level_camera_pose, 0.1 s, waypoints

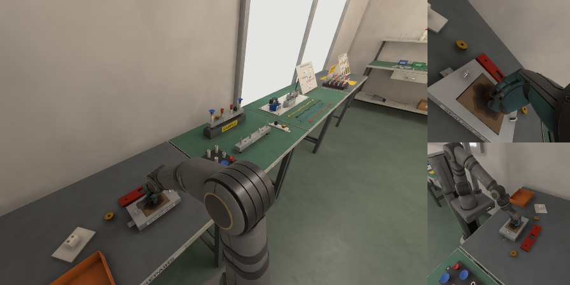R -241 565 417, 0 100 0, -70 0 72, 15, tips 13 24 104, 18 51 105, 4 51 105. Base. Camera 626, 0 58 82, 100 0 0
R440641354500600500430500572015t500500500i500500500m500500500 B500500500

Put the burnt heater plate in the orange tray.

R438633350499600500430500572000t501516495i499489496m500493497 B500499500
